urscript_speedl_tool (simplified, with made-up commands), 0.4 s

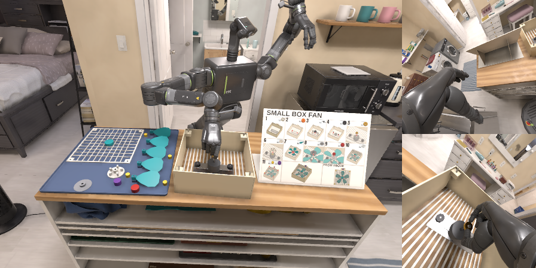R 72 555 695, 0 100 0, -1 0 -100, 9, tips 18 29 107, 18 63 109, 6 44 66, -10 41 59, -22 41 54. L 500 198 1160, 0 100 0, -40 0 92, 96, tips 15 12 123, 21 -106 124, 4 -106 125, -13 -107 122, -28 -104 102. Base. Camera 640, 2 55 84, 100 -3 0

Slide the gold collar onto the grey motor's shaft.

right: speedl(in_tool([0.000, 0.001, 0.025, 0.00, 0.00, 0.00]), a=5)
right: rq_move(255)
right: set_thumb([0.000, 0.000, 0.000])
right: set_index([0.000, 0.000, 0.000])
right: set_middle([0.000, 0.000, 0.000])
right: set_ring([0.000, 0.000, 0.000])
right: set_little([0.000, 0.000, 0.000])
left: speedl(in_tool([0.000, 0.000, 0.000, 0.00, 0.00, 0.00]), a=5)
left: rq_move(0)
left: set_thumb([0.000, 0.000, 0.000])
left: set_index([0.000, 0.000, 0.000])
left: set_middle([0.000, 0.000, 0.000])
left: set_ring([0.000, 0.000, 0.000])
left: set_little([0.000, 0.000, 0.000])
set_base([0.000, 0.000, 0.000])
